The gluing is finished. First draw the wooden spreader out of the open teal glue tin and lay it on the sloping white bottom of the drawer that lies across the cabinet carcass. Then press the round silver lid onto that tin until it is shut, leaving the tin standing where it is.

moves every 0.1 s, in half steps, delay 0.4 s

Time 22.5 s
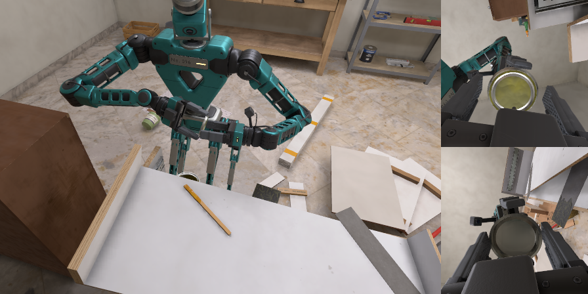C544 R487642415588519457466589470079e367639457 L487645416402497517485464408094e584668463

R499518487511508526500 L595486483
R497522483512510530500 L596470487
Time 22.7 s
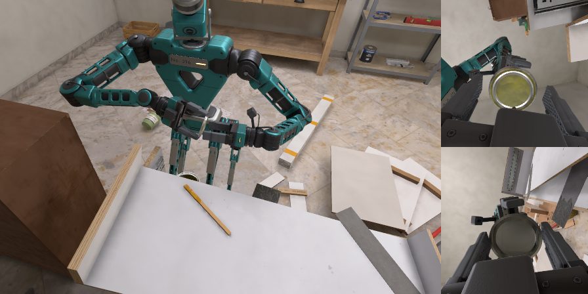C544 R487642415588519457466589470079e367639457 L489646415402497517485464408094e584668464

R496522482514510534500 L592458489
R493522481514512534500 L583458493e520472502
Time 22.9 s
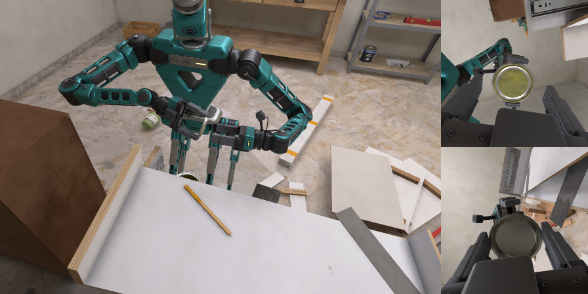C544 R487642415588521457465589471079e367636455 L496647414402497517485464408094e586667467

R494522483514512534500 L570464494e517474501
R494520483516510533500 L553470495
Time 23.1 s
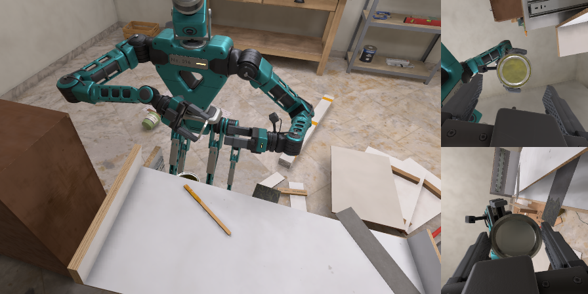C544 R487644413584532456454586477079e369631453 L509646411401497517485464408094e588665469

R492520484516510533500 L537478496
R492520484513510532500 L522488498
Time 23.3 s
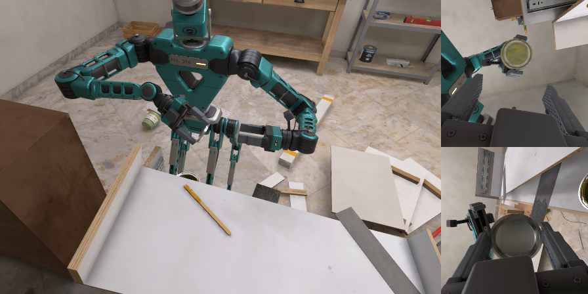C544 R486647411577545454443580483079e372624449 L519642410401497517485464408094e590663470

R493520485513510532500 L509496499
R492520484514512534500
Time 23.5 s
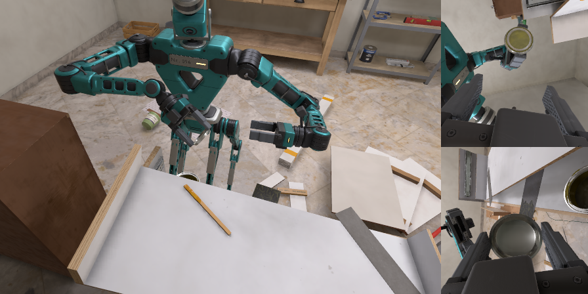C544 R486649409571554454435575488079e375618446 L526639409401497517485464408094e592660470

R492518484514512534500 L500500500
R488524481513510532500
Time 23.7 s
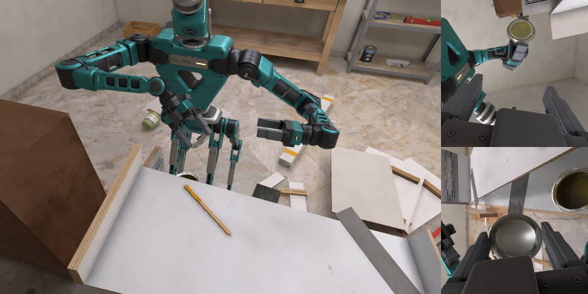C544 R485652407559567455424565497079e380612444 L532636409402497517485464408094e592658470

R483532477515510531500
R478542469515510531500
